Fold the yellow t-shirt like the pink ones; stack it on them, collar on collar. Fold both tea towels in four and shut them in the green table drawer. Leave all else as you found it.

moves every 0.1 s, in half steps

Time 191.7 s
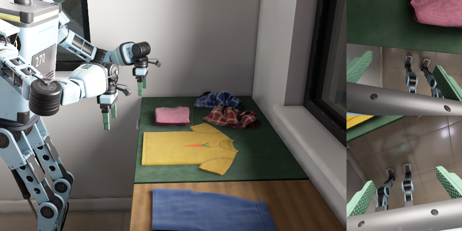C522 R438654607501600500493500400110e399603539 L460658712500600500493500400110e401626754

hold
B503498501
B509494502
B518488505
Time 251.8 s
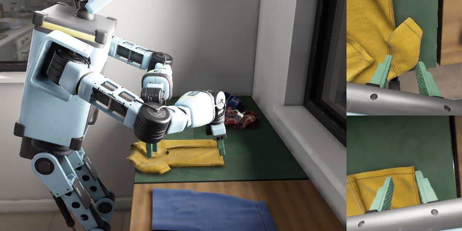C522 R548670576521598506505505400040e486614513 L481669566499600491472491404044e487605648

R497510486494500500500 L498510484494464503500e497508494
R498508487494500500500 L501508484496464501500
R498508487494500500500 L501512484494462500500
R498506487494500500500 L498512484493464502500
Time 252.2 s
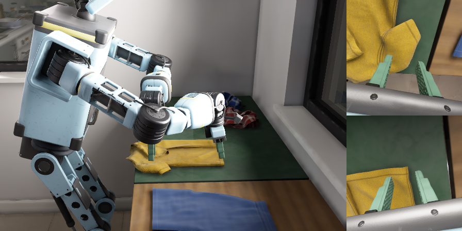C522 R547672573521598502505501400040e485614513 L481672562501599487499487401044e486608646

L500508492496478501500
L500502497
hold
hold
R504510501500500500497 L500510492
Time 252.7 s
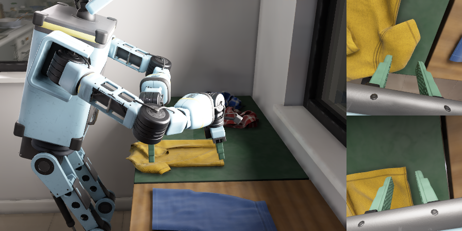C522 R547672572520598501505500400040e485614512 L481672561501599486506486401044e485609646

R506520503500500500496 L498520484500500500496
R506528503 L498526484
R503528503 L498528490
R501528501 L500530497
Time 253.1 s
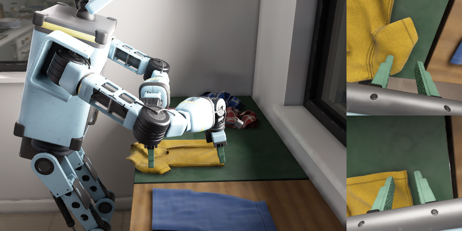C522 R548677573520598501505500400036e485616514 L480677558501599486506486401040e483612643

R501526501 L500530500e489524497
R500526500 L501530499e484532499
R500526500 L500530500e486528500
L500518500
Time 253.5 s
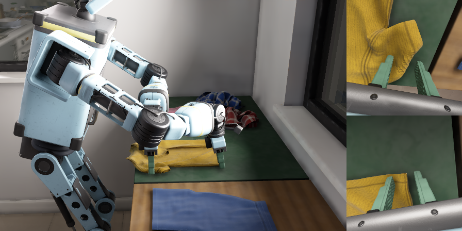C522 R548683573520598501506500400036e485619516 L480684558501599486506486401039e480617643

R500504500
L500508500
hold
hold
R500504500
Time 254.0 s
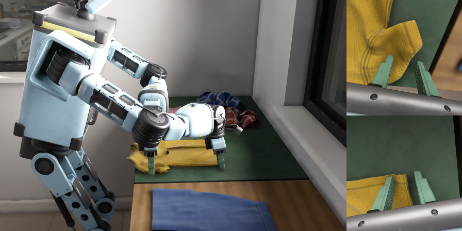C522 R548684573521598501506500400036e484619516 L480684558501599486506486401040e480617642

R500506500500500500495 L499506501499500501495
R501506501 L500506503
R501506501497500500494 L501506504500500500494
R500506503 L500506506
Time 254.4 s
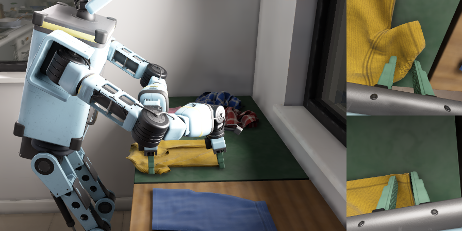C522 R548684574521598501506500400025e485619516 L480684559501599487505487401029e480617643

R500506503500500500495 L500504506499500501491
R500506503500500500500 L500504506499500501500
R500506503499500501493 L500504506500500500496
L500504506500500500500
